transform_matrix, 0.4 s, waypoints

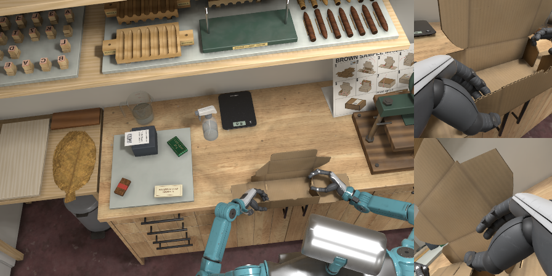R 490 -93 78, 4 100 -9, 98 -2 20, 34, tips 17 23 124, 21 73 125, 4 73 125. L 432 119 46, -16 -69 -71, -97 22 0, 30, tips 15 -25 124, 21 -70 125, 5 -69 125. Base. Camera -240 290 1676, 54 2 -84, -8 -99 -8
right matrix: -0.199 0.979 0.035 0.490 0.095 -0.016 0.995 -0.093 0.975 0.201 -0.090 0.078; gripper: 0.034; thumb: 0.017 0.023 0.124; index: 0.021 0.073 0.125; middle: 0.004 0.073 0.125
left matrix: -0.161 -0.974 -0.156 0.432 -0.689 0.224 -0.689 0.119 0.707 -0.003 -0.707 0.046; gripper: 0.030; thumb: 0.015 -0.025 0.124; index: 0.021 -0.070 0.125; middle: 0.005 -0.069 0.125
base: 0.000 0.000 0.000

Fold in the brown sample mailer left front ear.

right matrix: -0.188 0.982 0.032 0.487 0.108 -0.012 0.994 -0.095 0.976 0.190 -0.104 0.067; gripper: 0.048; thumb: 0.003 0.011 0.123; index: 0.021 0.072 0.125; middle: 0.002 0.074 0.125
left matrix: -0.160 -0.974 -0.158 0.433 -0.688 0.225 -0.690 0.144 0.707 -0.001 -0.707 0.037; middle: 0.005 -0.070 0.125
